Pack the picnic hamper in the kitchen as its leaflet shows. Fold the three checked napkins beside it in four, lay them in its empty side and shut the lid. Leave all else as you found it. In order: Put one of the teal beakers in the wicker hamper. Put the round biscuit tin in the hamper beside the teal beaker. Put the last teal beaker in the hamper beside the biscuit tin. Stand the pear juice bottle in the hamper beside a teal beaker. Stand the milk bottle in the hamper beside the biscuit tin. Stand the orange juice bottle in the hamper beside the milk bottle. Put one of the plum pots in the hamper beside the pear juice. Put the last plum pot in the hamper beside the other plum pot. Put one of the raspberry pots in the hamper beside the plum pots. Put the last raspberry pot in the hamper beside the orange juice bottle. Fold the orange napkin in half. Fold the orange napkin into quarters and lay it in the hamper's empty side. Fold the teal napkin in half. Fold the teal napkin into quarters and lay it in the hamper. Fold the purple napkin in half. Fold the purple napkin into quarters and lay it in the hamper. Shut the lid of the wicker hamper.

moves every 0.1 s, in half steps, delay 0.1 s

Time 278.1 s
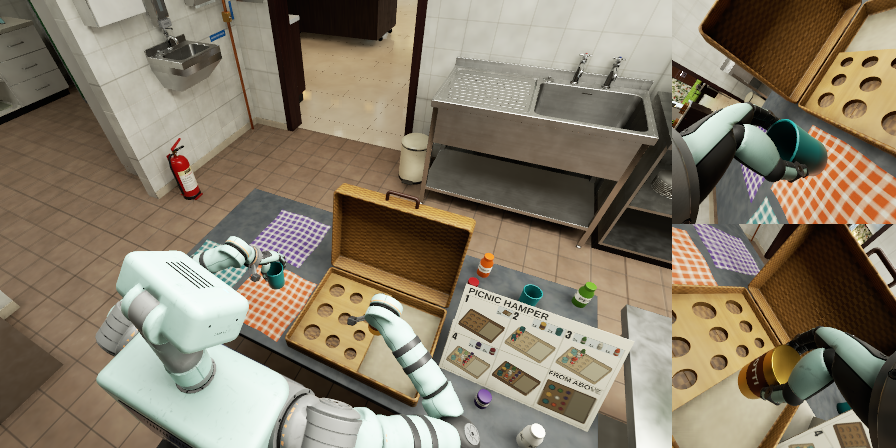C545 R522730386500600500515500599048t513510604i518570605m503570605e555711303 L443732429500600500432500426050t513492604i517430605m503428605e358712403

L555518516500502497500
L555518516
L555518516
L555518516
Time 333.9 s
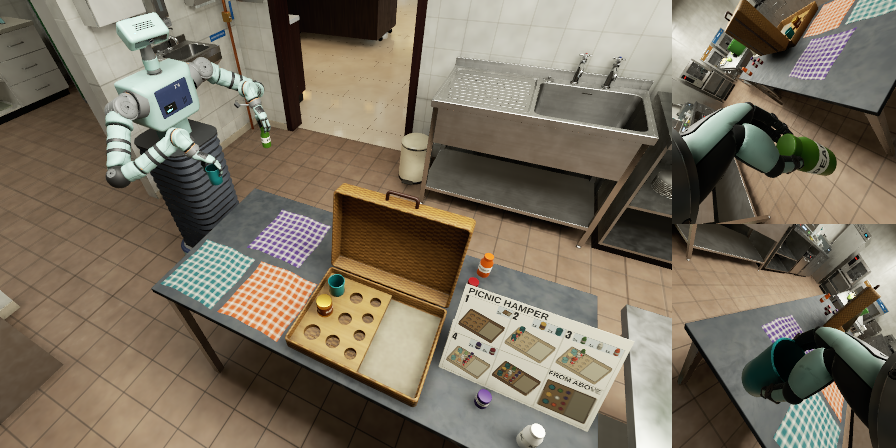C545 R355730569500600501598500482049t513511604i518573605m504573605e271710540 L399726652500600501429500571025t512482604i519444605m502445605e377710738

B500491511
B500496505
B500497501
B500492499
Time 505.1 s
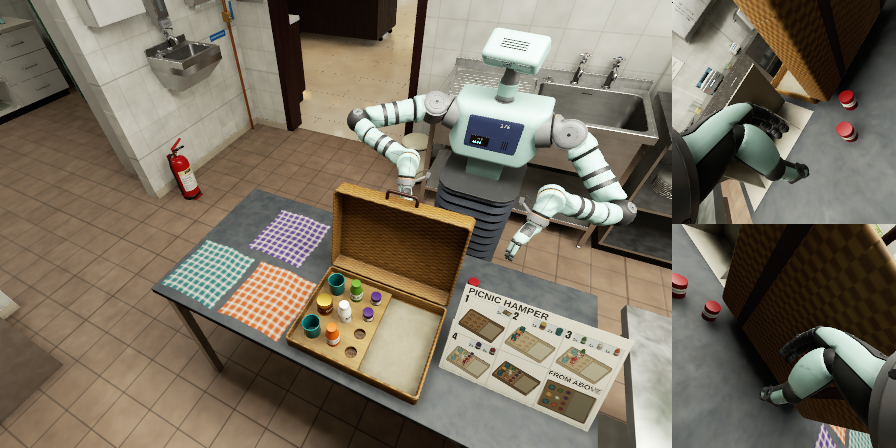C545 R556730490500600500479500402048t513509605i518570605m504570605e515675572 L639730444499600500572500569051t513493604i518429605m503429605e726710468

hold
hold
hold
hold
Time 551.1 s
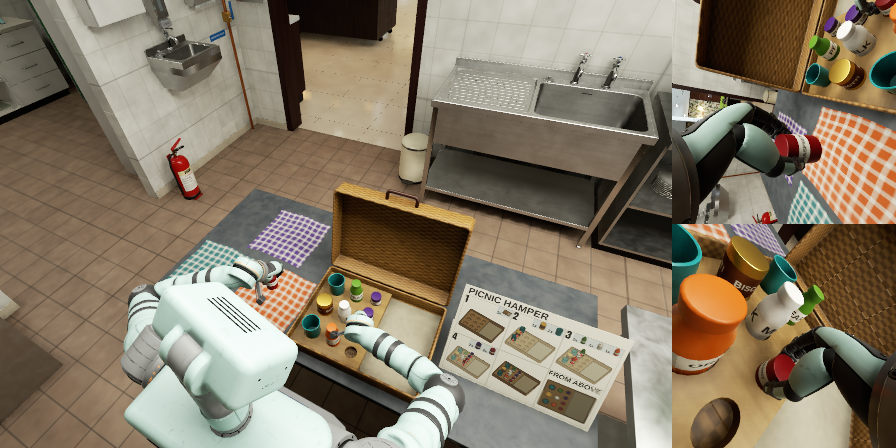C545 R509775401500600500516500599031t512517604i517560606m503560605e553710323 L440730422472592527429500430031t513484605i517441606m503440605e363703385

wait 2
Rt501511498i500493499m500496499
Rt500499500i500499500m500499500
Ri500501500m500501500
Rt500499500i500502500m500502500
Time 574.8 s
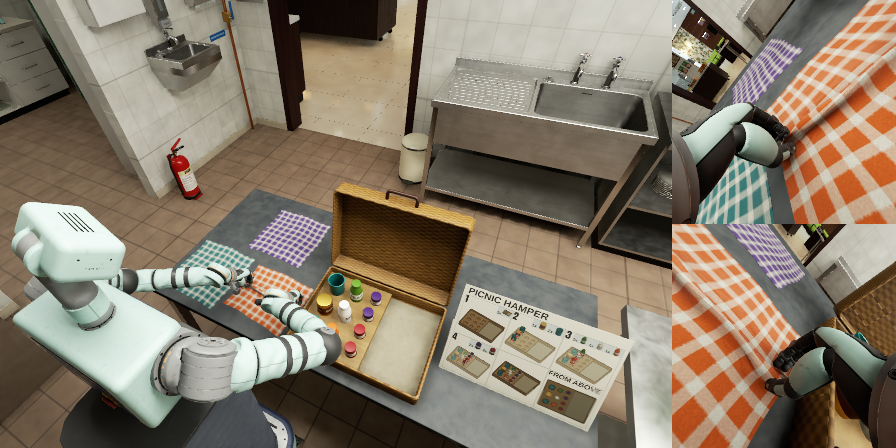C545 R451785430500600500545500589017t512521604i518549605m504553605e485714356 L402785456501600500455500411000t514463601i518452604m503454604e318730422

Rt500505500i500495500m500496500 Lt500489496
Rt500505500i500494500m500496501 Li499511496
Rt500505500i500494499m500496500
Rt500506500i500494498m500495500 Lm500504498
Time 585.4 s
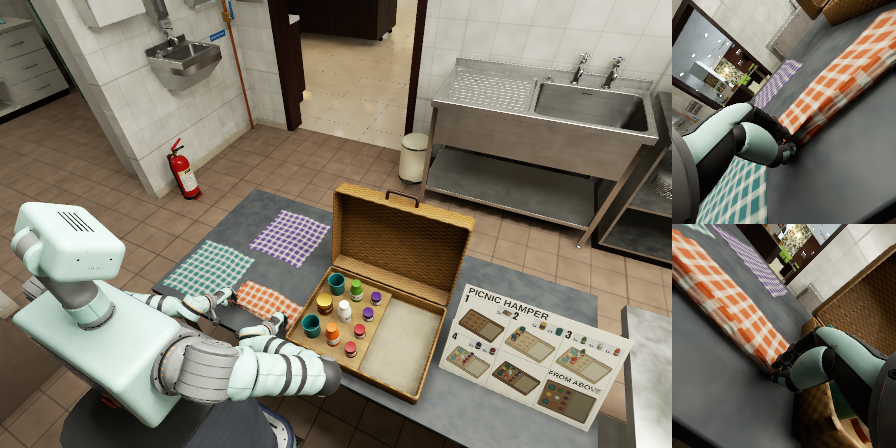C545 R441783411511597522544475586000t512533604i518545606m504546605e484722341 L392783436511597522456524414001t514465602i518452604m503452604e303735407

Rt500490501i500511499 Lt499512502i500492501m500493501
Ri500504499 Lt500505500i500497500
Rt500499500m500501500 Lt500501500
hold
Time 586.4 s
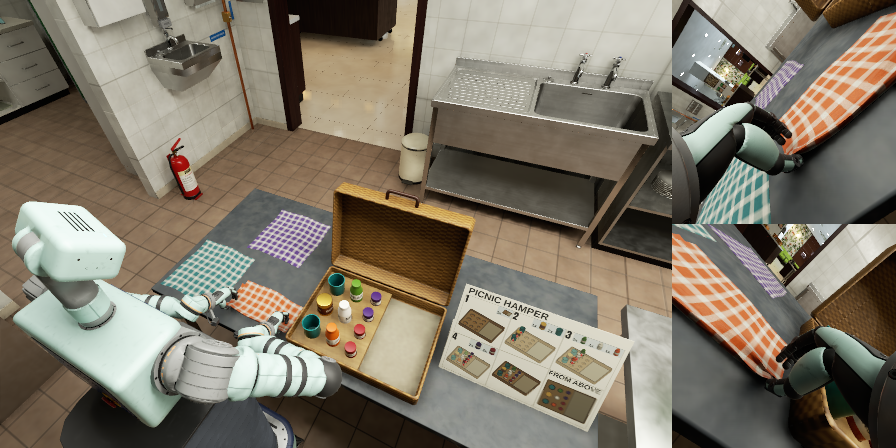C545 R441781409511597522544475586029t512519605i518560605m503560606e485722339 L391781434511597522456524414029t513481605i518440605m503440606e302735407

R498456494 L496454488e493498501
R500456503500498500500 L498456494502502499500e497498502
R500464510500492500500 L502466496500508500500e494492512
R501472514497486500500 L505476496500516503500
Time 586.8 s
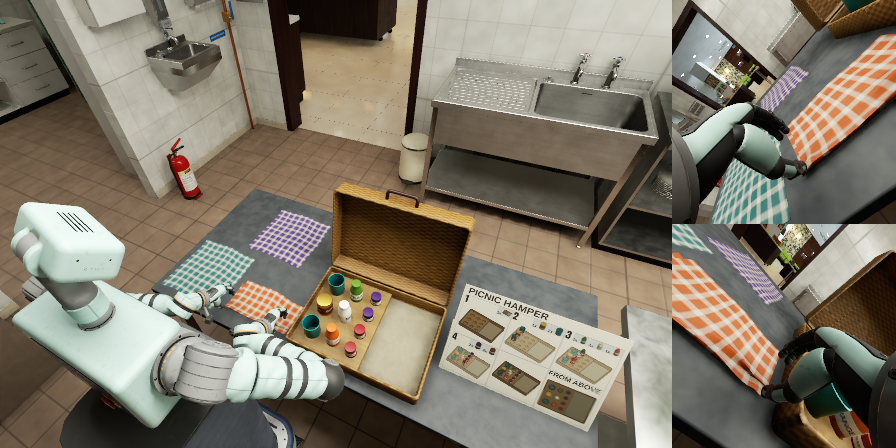C545 R440773408511597522543475587043t512512605i518567605m503567606e487721338 L390772432512597522456525414043t513488605i518432605m503432606e300734406

R501484517496478498500 L507484497498522504500
R499490521496474498500e525456528 L507492497498526504500
R499492521496474498500e522454531 L509494498498528504500
R502494522496472498500 L507494497498528504500
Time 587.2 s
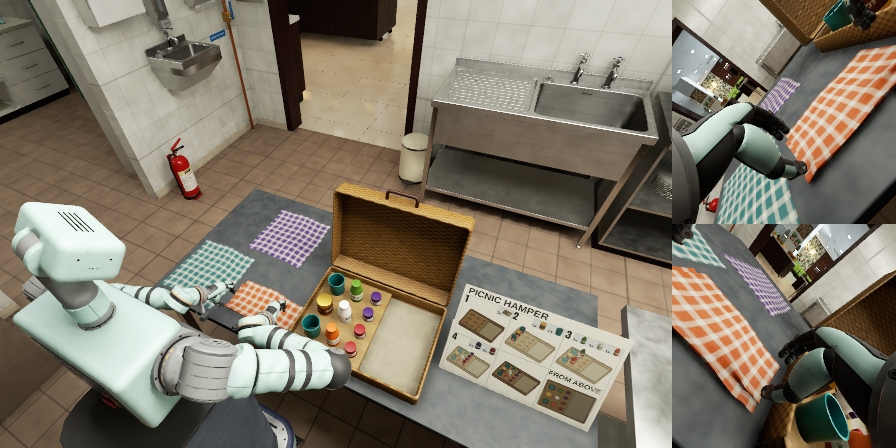C545 R440769412509597521529477593044t512511605i518567605m503568606e491713343 L392769431512597519442523422044t513488605i518432605m503432606e298730413

R499494521496472501500 L509494495498528504500
R499492521494472499500 L509494495498528504500
R501492520496474498500 L507494497498526504500
R501494520494474499500 L509494498498528504500
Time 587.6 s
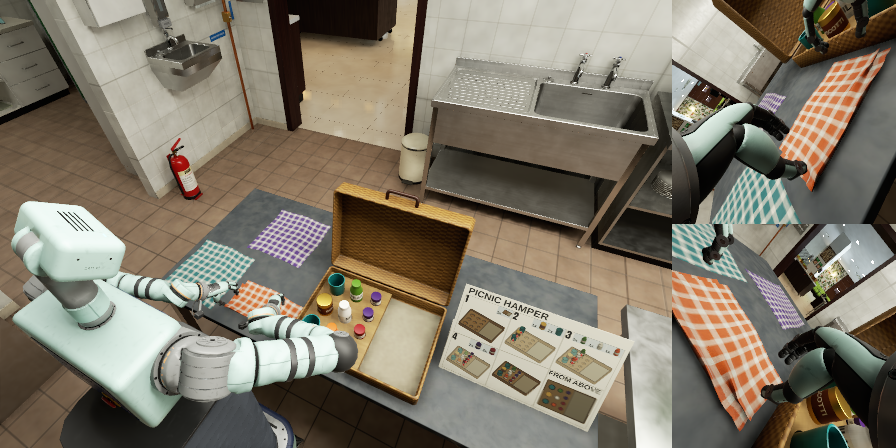C545 R440768417506598519508480598044t512511605i518567605m503568606e495704348 L394768431513598516426520436044t513488605i518432605m503432606e298724421

R499494521494472499500 L510492497498528504500
R499494521497472500500e507458528 L509492495498528504500
R499494521496472501500 L509494495498528504500
R501494520494472499500 L509494498499526506500
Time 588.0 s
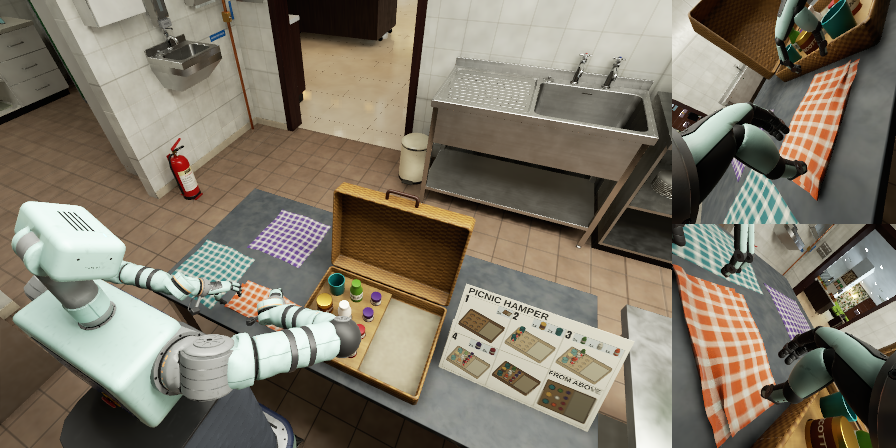C545 R440768422503598517487483598044t512511605i518567605m503568606e497696354 L396767430512598512413517453044t513488605i518432605m503432606e298717428

R501492520496474498500 L510494497499526506500e516460539
R499492521496474498500 L509494495497528505500e517458537
R499494521494472499500 L509494495497528505500e517460535
R499494521494472499500 L509494495497528505500
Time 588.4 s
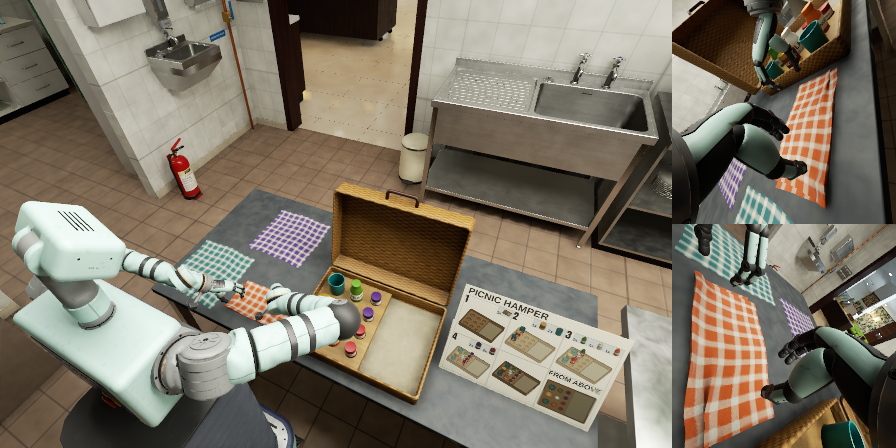C545 R440767427501599514467487594044t512511605i518567605m503568606e497687360 L399767429510599509405513473044t513488605i518432605m503432606e301709436

R496494521494474499500 L512496496498528504500
R492498519496474498500 L513498494498528504500
R487502518496472498500 L519504492497528505500
R481508518494472499500 L524508491498528504500
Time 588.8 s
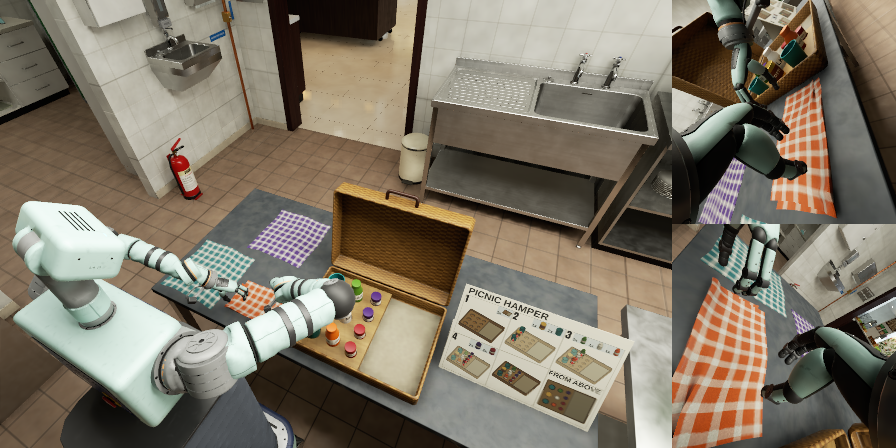C545 R439767432499599510448491585044t512511605i518567605m503568606e493679369 L401767429509599506401509494044t513488605i518432605m503432606e307701442

R478510517494474499500 L527510492499528506500
R475510517495474497500 L528512490499526506500
R475512517495472497500 L528512490498526504500
R474512516496472498500 L527510489497528505500
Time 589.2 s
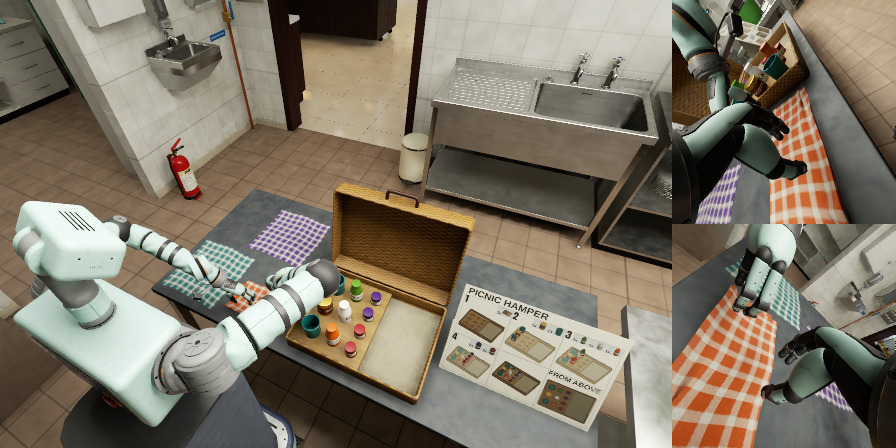C545 R434770436499600506431495572044t512511605i518567605m503568606e484673380 L407770427506600503401505515044t513488605i518432605m503432606e318695448

R477510516496474498500 L527510489497528505500
R478510515496474498500 L528510490498526504500
R479508512496478498500 L526510487498524504500
R480506511497482500500 L520508487498520504500e626416488
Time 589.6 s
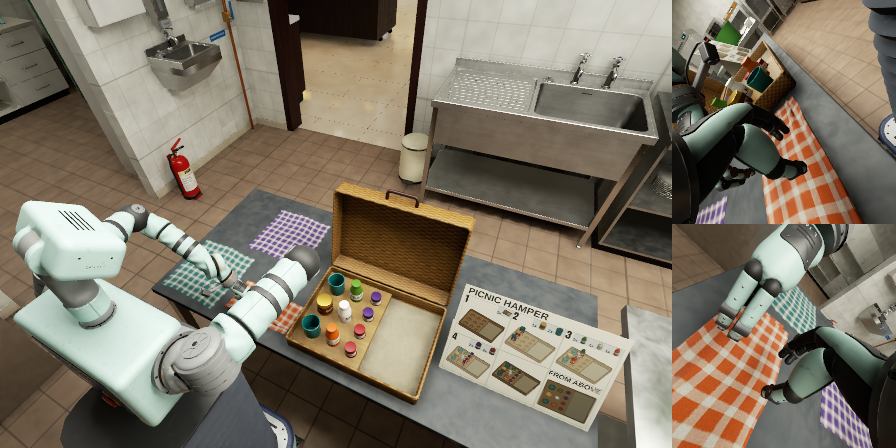C545 R429773440499600502417498556044t512511605i518567605m503568606e472671389 L413773425503600500406503535044t513489605i518432605m503432606e336685451

R488504507499486498500 L515504493500512503500e624416475
R493502503499492498500 L509500498502508503500e602436467
R496498501500496500500 L500496497e558462477
L498496497e524486488
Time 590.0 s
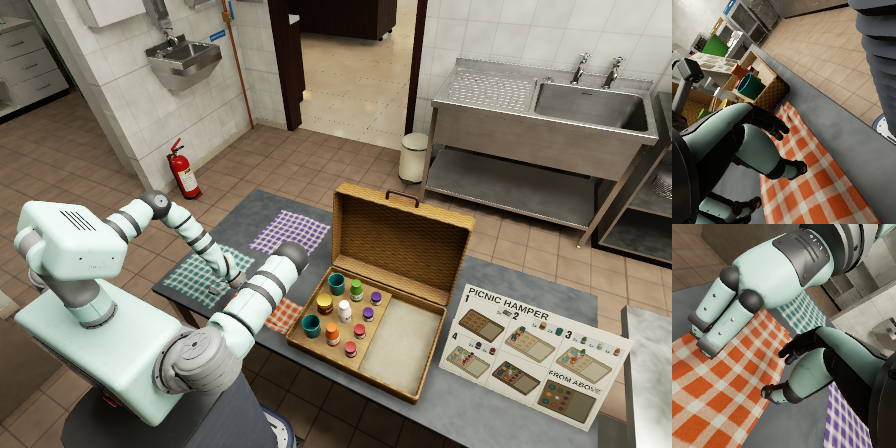C545 R426775442500600500412500547044t512511605i518567605m503568606e465673393 L417775424501600500411501546044t513489605i518432605m503432606e360669447

Le509496495
hold
R499500498
R500502497 L499500496
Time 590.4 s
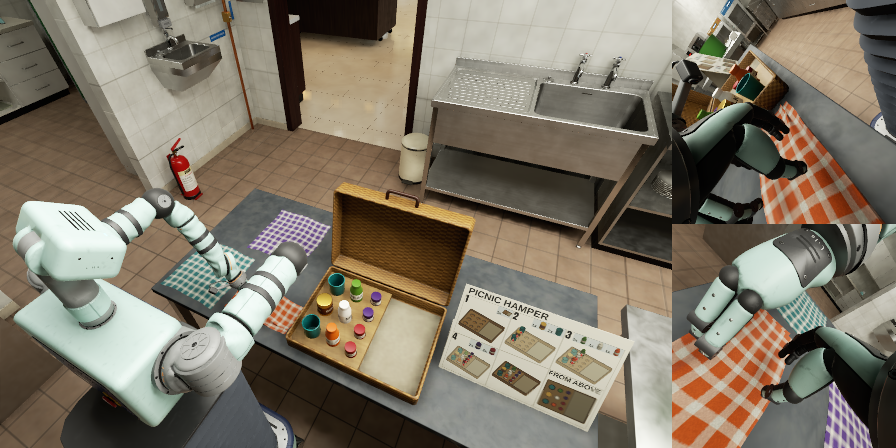C545 R426775442499600500411499546044t512511605i518567605m503568606e464673393 L417775424500600500411500546044t513489605i518432605m503432606e362668446

R499504496 L498506494
R498508494502498499500 L498510494
R498512494 L498512494502498499500
R496514495 L497514493
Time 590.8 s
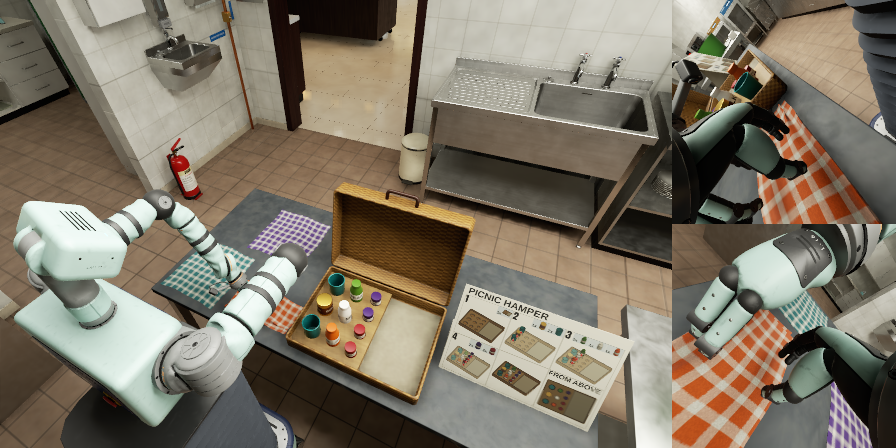C545 R426776442500600501411499546044t512511605i518567605m503568606e464674393 L417777424500600500411500546044t513489605i518432605m503432606e362670446

R496514495499500498500 L498514494
R498514494499498498500 L499512493e499520498
R498514494 L498512494500498500500
R498514494 L498514494
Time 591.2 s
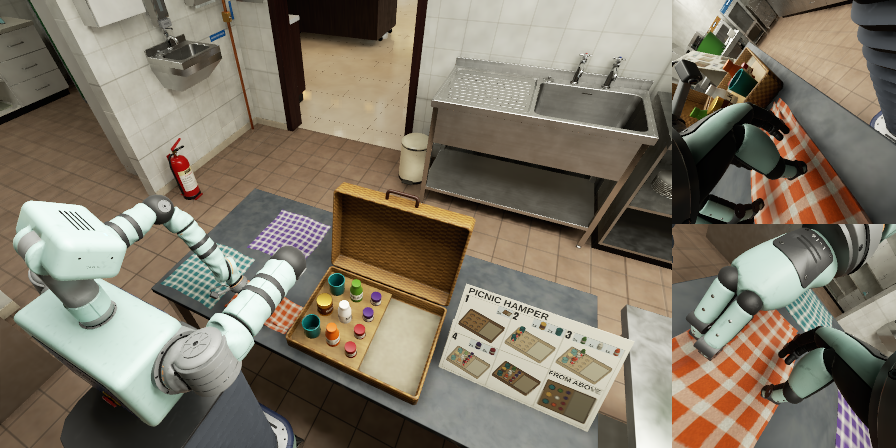C545 R426780441500600500411500545044t512511605i518567605m503568606e463678393 L417780423500600500411500545044t513489605i518432605m503432606e358676447

R499512496 L498514494
R499510498 L499512496
R499510498 L499508496
R500506497 L498504497
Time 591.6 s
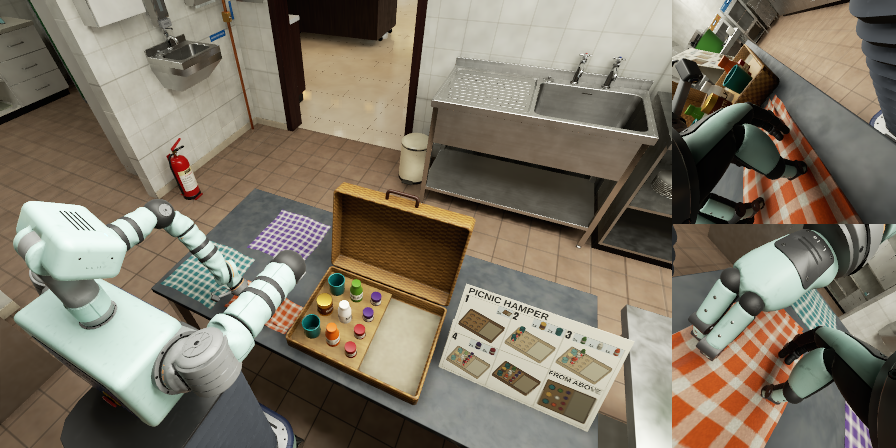C545 R425784441500600500410500544044t512511605i518567605m503568606e462681393 L417784423500600500410500545044t513489605i518432605m503432606e358679446

R500502497 L498502497
hold
hold
hold
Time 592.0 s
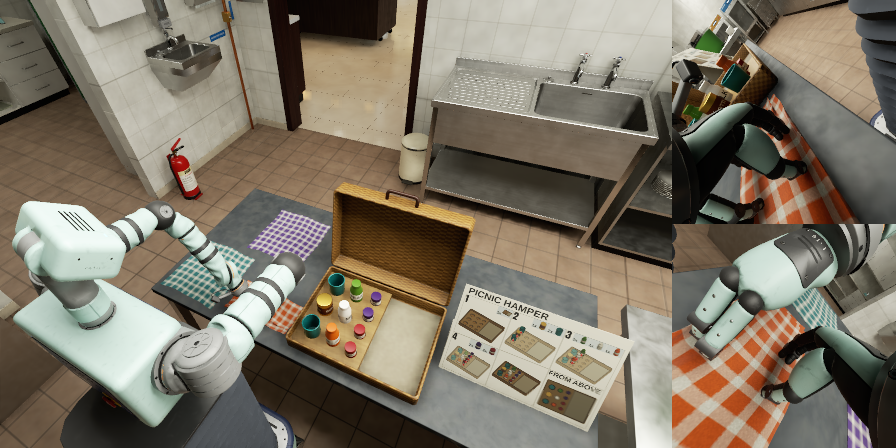C545 R425785441500600500410500544044t512511605i518568605m503568605e462682392 L417785423501600500410500545044t513489605i518432605m503432605e358680446

R499502498t500506500i500495500m500495500 L499500498t500494500i500505500m500505500
R499504498 L498502497
Ri500495500m500495500 L498502497m500505500
Rt500505500i500495500m500495500 Lt500495500i500504500m500505500
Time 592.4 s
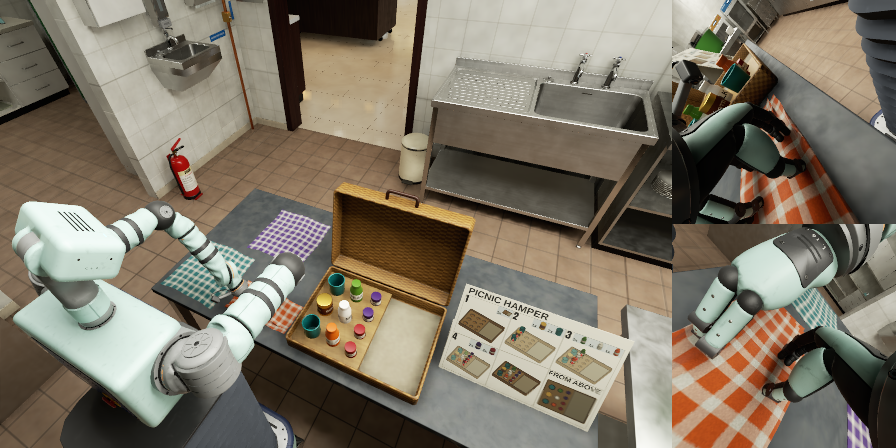C545 R425785441500600500410500545037t512514605i518564605m503564605e462682393 L417785423500600500410500545037t512486605i518436605m503436605e358680446

R500504497t500505500m500495500 Lt500495500i500504500m500505500
Ri500496500 Li500504500m500505500
Rt500505500i500496500m500496500 Lt500495500i500504500m500505500
Rt500505499i500496500m500496500 Lt500495500i500504500m500505500
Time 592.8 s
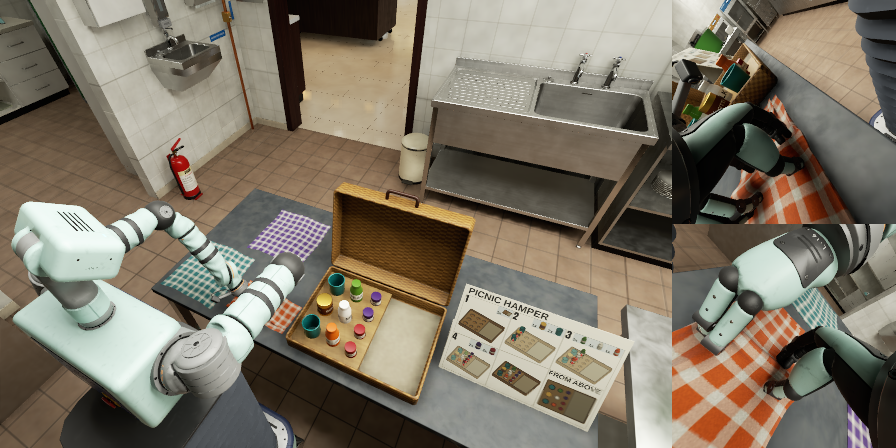C545 R425785441501600500410500545029t512517605i518560605m503559605e462682393 L417785423500600500410500544029t512483605i518441605m503441605e359680446

Rt500505499i500496500m500496500 Lt500495500i500504500m500505500
Rt500505500i500496500m500496500 Lt501494500i500504500m500505500
Ri500496500m500496500 Lt501494500i500504500m500505500
Rt500503500m500496500 Lt501494500i500504500m500505500
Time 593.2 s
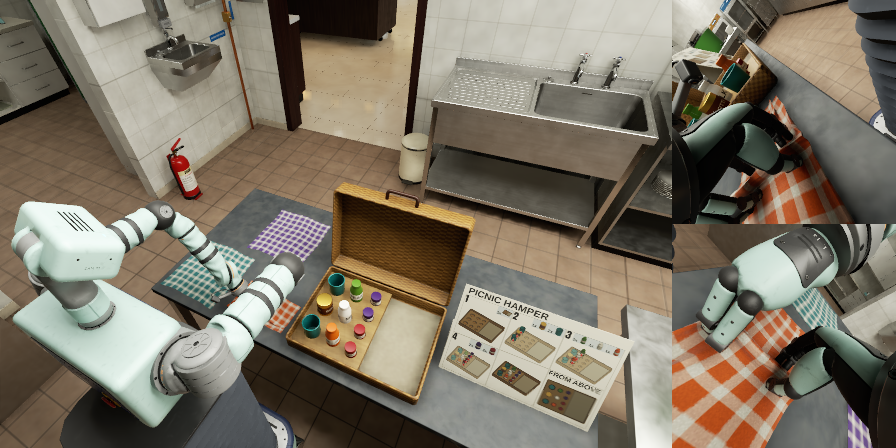C545 R425785441500600500410500544021t512522604i518556605m503555605e462682393 L416785423500600500410500544021t512480605i518445605m503446605e359680446

Rt500504500i500496500m500496500 Lt500494500i500504500m500505500
Rt500505500i500496500m500496500 Lt500494500i500504500m500505500
Rm500496500 Lt500493499i500504500m500506499
Rt500505500i500496500m500496500 Lt500493499i500504500m500506499
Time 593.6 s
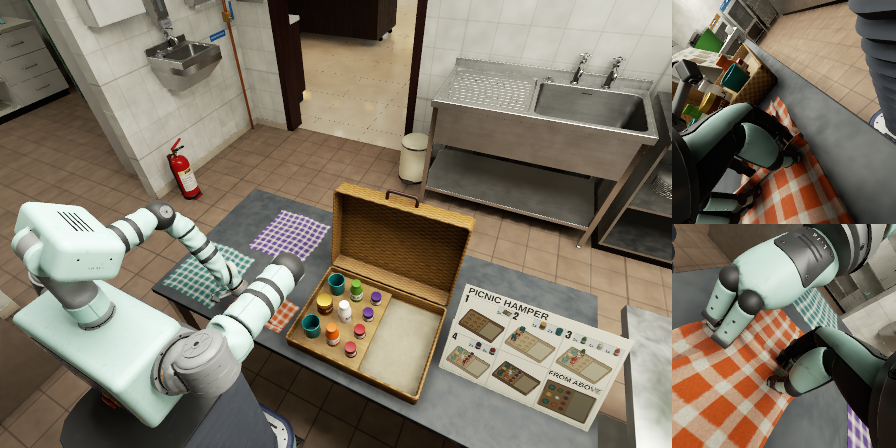C545 R425785441501600500410500545012t512526604i518551605m503550605e462682393 L417785423500600500410500544010t512474605i518450605m503452606e359680446

Rt500505500i500496500m500496500 Lt500493499i500505500m500506499
Rt500505500m500496500 Li500505500m500505500
Rt500501499i500495500m500495500 Lt501499500i500505500m500505500
Ri500495500m500495500 Li500506500m501505500
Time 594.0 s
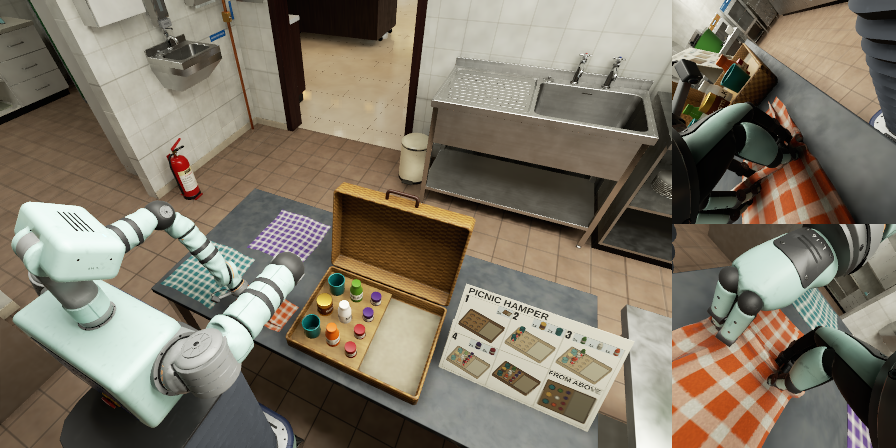C545 R425785441501600500410501545007t512527605i518548605m503546605e462682393 L417785423500600500410500544002t512470605i518455606m503457606e359680446

Rt500501499i500494500m500494500 Li500506498m501501499
Rm500499500 Lt501495499i500502499m501502499
Rt501512497i500495497m500498498 Lt501486496i499506498m500505498
Rt502520494i499490495m501495497 Lt502479493i499510496m500508497
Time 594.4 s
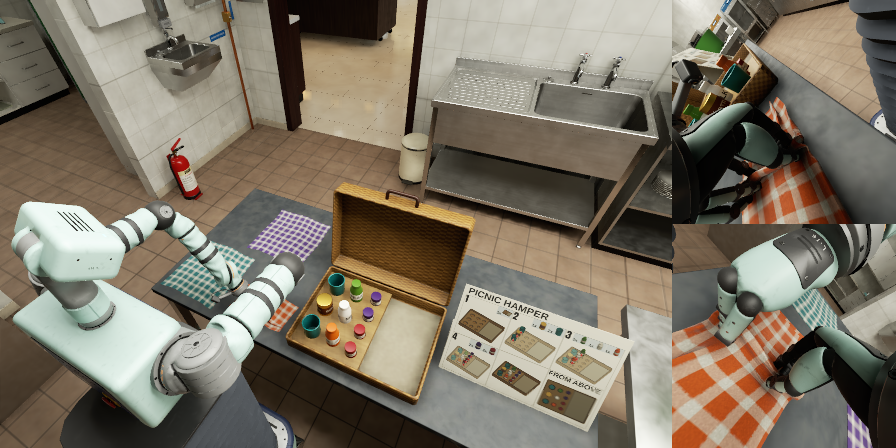C545 R425785441500600500410500545007t512524605i518544606m503543606e462682393 L417785423500600500410500545001t512472605i518459605m504458606e359680446

Rt503526491i499486493m501493496 Lt503475490i499513494m501509495
Ri499487494 Lt503475490m501509495
Rt502522492 Lt503475490i498513494
hold
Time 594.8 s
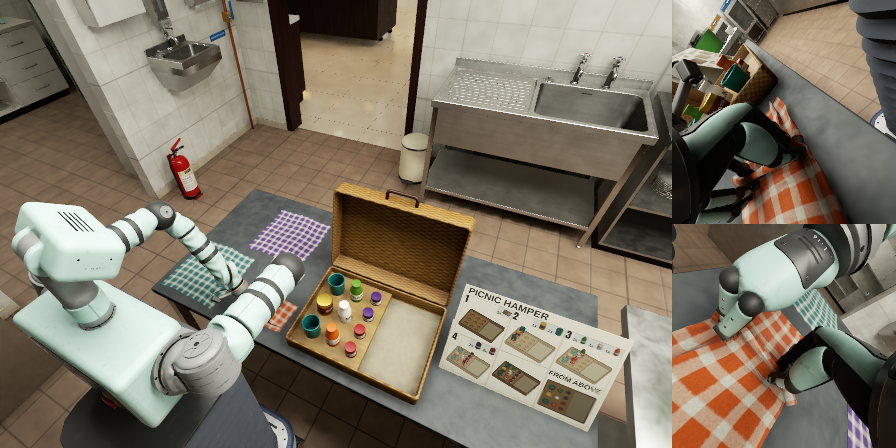C545 R425785441501600500410500545000t514529604i517542605m504541604e462682393 L417785423500600500410500545000t512471605i516459605m507459606e359680446

hold
Rm500495498 Lm497509496
hold
hold
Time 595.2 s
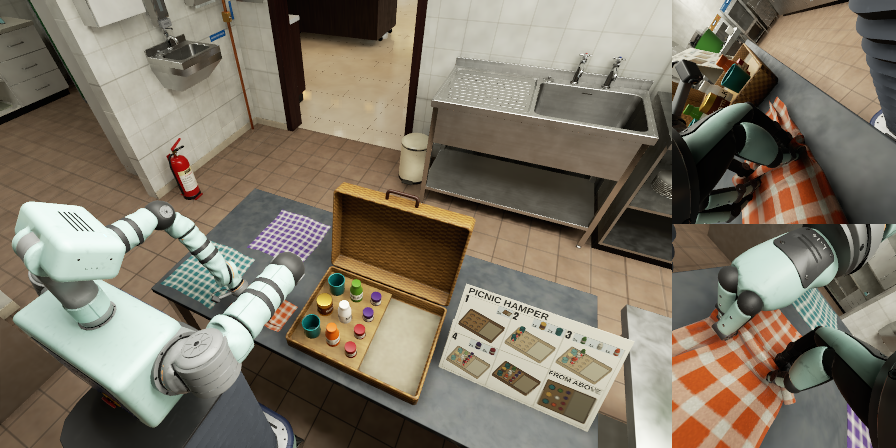C545 R425785441501600500410500545000t516529605i520542604m504541604e462682393 L417785423500600500410500545000t512471605i518459605m505459606e359680446

hold
Lm500509495
R500504497
R500498497 L499498498
R500492497 L499492498
R500484497t500521491 L498482497
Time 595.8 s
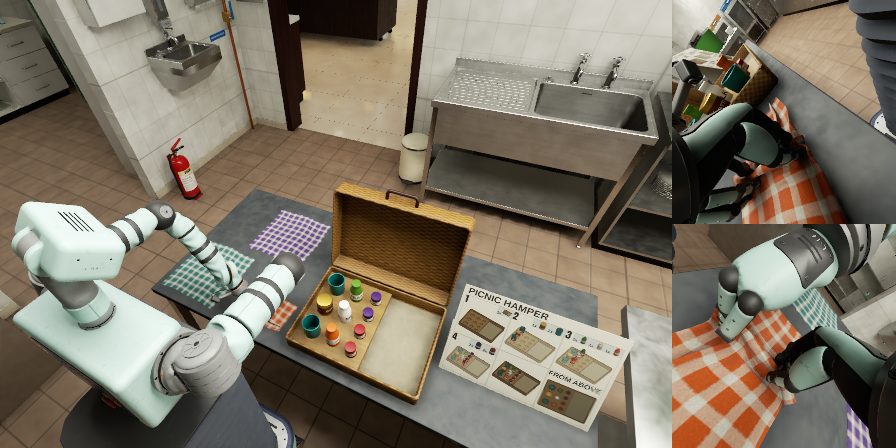C545 R425784441501600500410500544000t516529605i520542605m504541604e462682393 L417785423500600500410500545000t512471605i518459605m504459606e359680446

R500476497m500495498 L498474497
R499472496 L498472494
R499472496 L498474494500500503500
R500474497m500495497 L498474494
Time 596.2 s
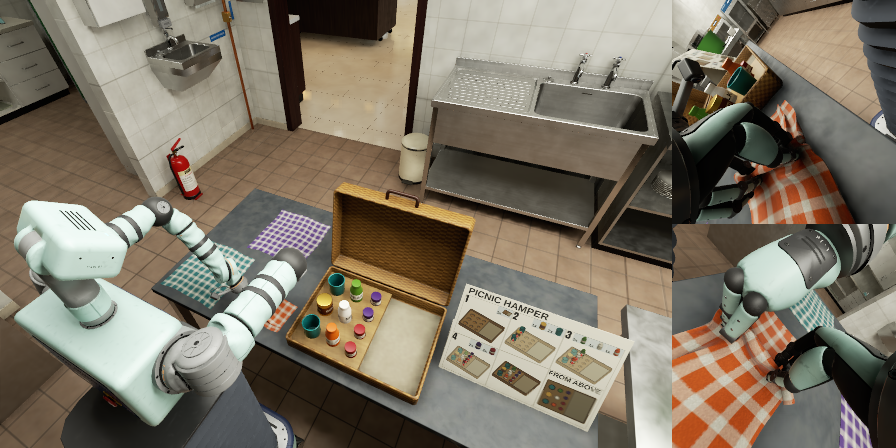C545 R426780441501600500410500545000t516529604i520542605m504540604e464678393 L417780423500600500410500545000t512471605i518459605m504459606e356677448

R503474498t499522491i496488495 L499474496
R502474499 L499474496
R499474498 L498474494
R499476498i494490496m501495498 L498476494
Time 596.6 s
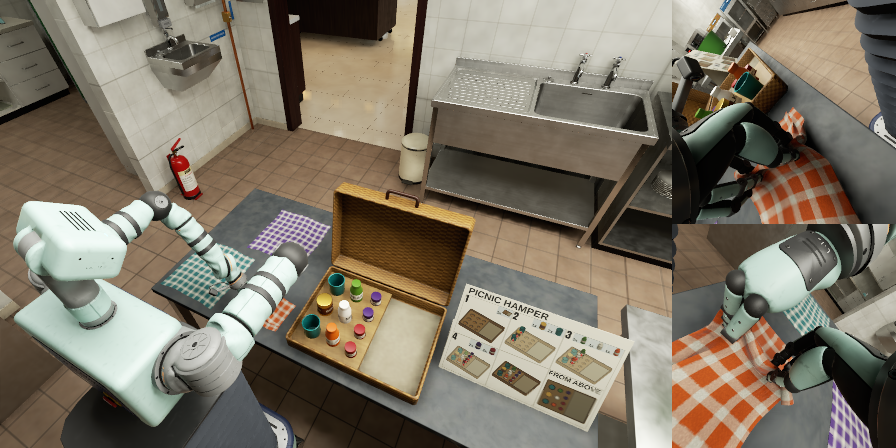C545 R426775440500600500410500545000t515529604i523540605m503540604e465672393 L417775424499600500410499544000t512471605i518459605m504459606e357671448

R499480498 L496482495
R499486498t501523491i494489495m501494498 L496486495
R500490497i495488494 L498490494
Rt501523491i495487494m501494497 L498494494
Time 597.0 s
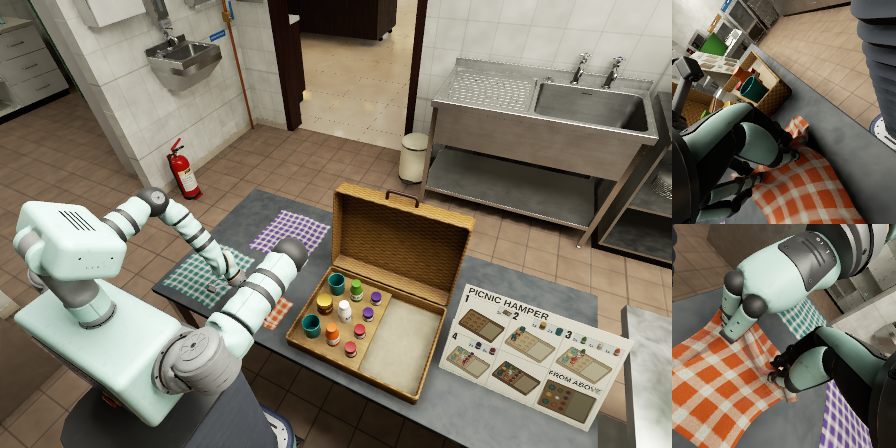C545 R426771441501600500410500544000t514530604i521541605m503539604e465669393 L417771424499600500410499545000t512471605i518459605m504459606e357668448

Ri497485493m501494497
hold
hold
hold
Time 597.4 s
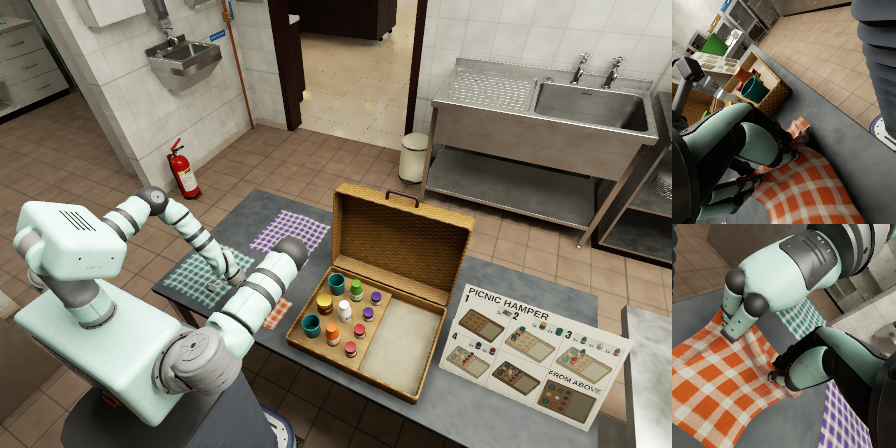C545 R426771441500600500410500544000t514531605i519542606m506539605e465668393 L417771424499600500410499545000t512471605i518459605m504459606e357667448

L498498494
L497498493
hold
hold
hold
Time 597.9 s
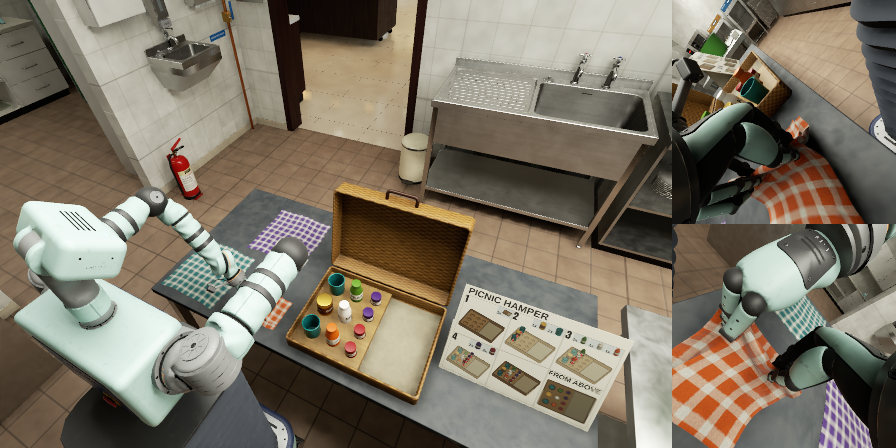C545 R426771440500600500410500544000t515531605i519542606m506539605e465668393 L417771423499600500410499545000t512471605i518459605m504459606e355668449

hold
R500496497 L498496494
R499488498 L498488494
R499476498 L498478494
R499466498 L498468494
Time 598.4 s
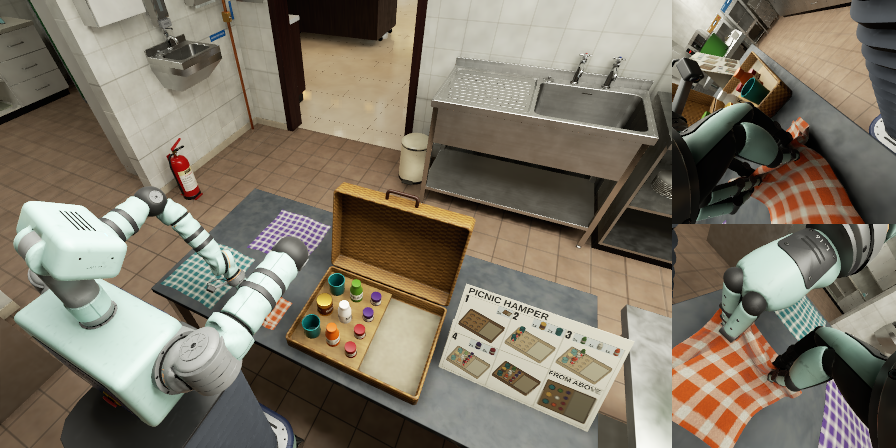C545 R426770440500600500410500545000t515531605i519542606m506539605e465668393 L417770423499600500410499545000t512471605i518459605m504459606e355668449

R499460498 L498460494
R500456500 L498456494500500497500
R502456499 L497456493
R499456498 L497458493
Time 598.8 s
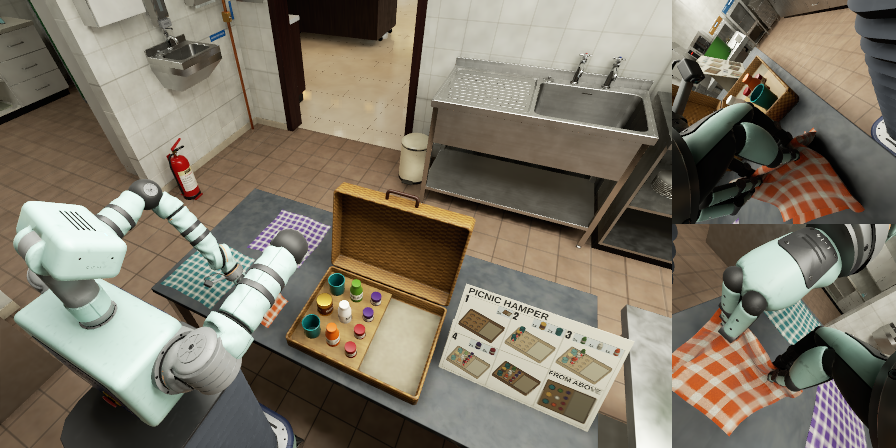C545 R426762441501600500411500545000t515531605i519542606m506539605e466660392 L417762423500600500410500545000t512471605i518459605m504459606e353662450

R499454498 L498458494
R500454497500498503500 L498458494
R500456497 L499458493
R499456498500500500500 L498458491
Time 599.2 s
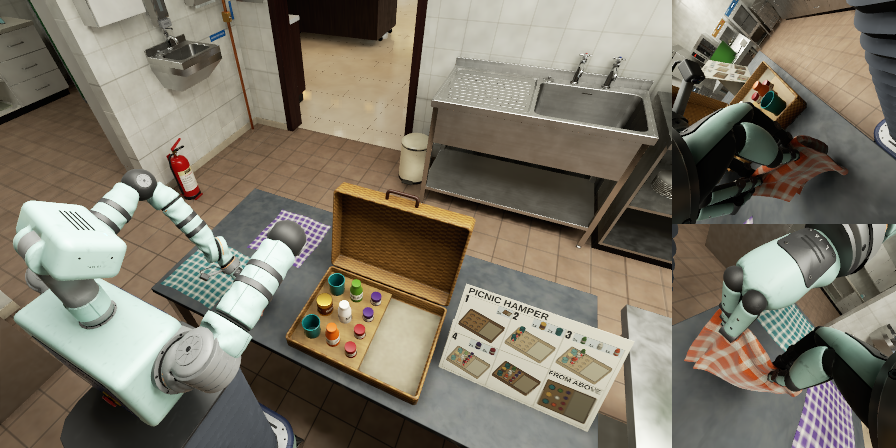C545 R425753441500600500410500544000t515531605i519542606m506539605e466652391 L417753423501600500410501545000t512471605i518459605m504459606e355650447

R499454498 L497458493
R499454498 L496456495
R500456500 L496458495
R500456500 L496458495
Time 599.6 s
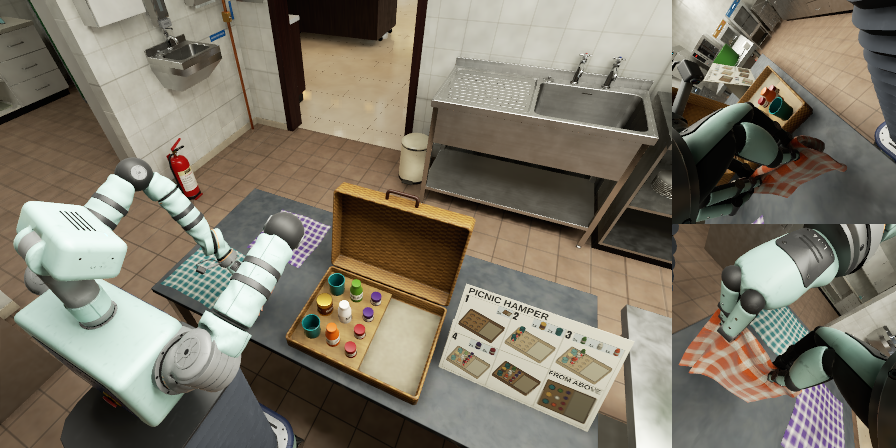C545 R426744441500600500410500544000t515531605i519542606m506539605e465644389 L417743423501600500411501545000t512471605i518459605m504459606e359637441

R500456500 L499458496
R502456499 L499458496e506460475
R500456497 L498458494e497464480
R500454500 L496458495
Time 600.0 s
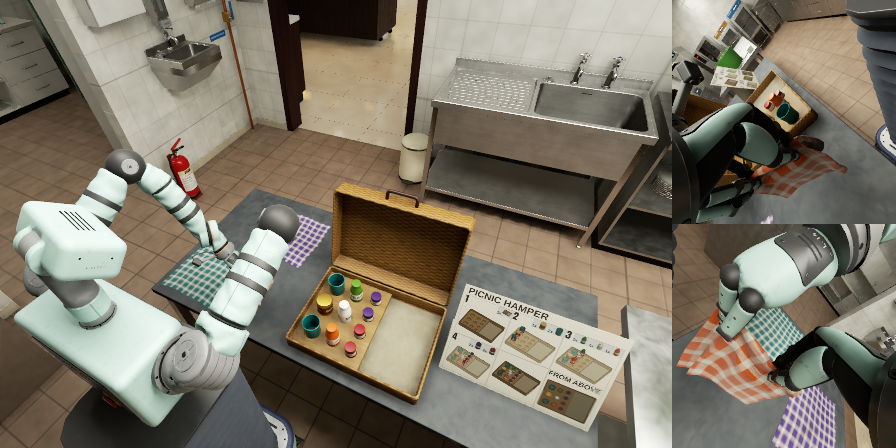C545 R426735441500600500410500544000t515531605i519542606m506539605e464636387 L417734423501600500411500545000t512471605i518459605m504459606e360627436

R500456500 L498460497e500466474
R500462500 L499462496e495472481
R500468500 L499468496
R500476500 L498478497
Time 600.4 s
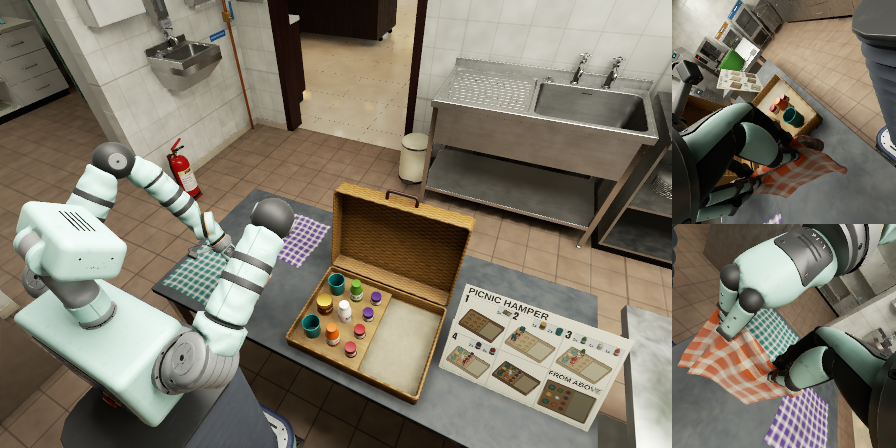C545 R425726441500600500410500544000t515531605i519542606m506539605e462629385 L417726423500600500411500545000t512471605i518459605m504459606e359620431

R502484499 L498486497
R500490500
L499496496
hold
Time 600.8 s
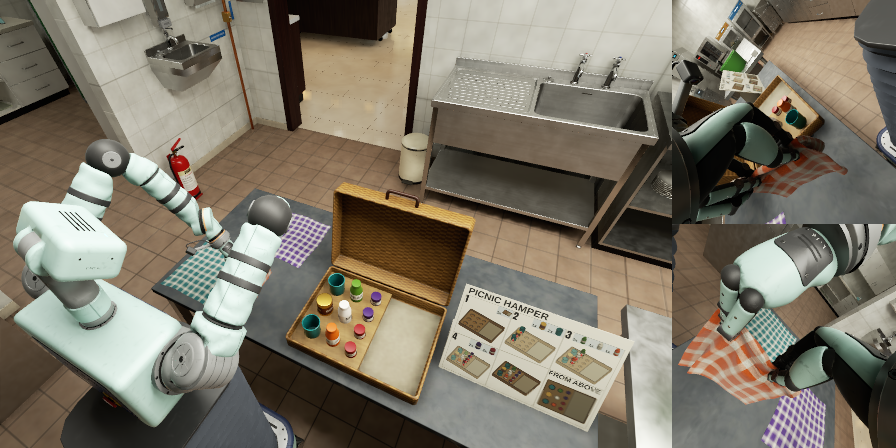C545 R426722441500600500410500544000t515531605i519542606m506539605e462627383 L416722423500600500411500545000t512471605i518459605m504459606e359617429

hold
hold
hold
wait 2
B500496500
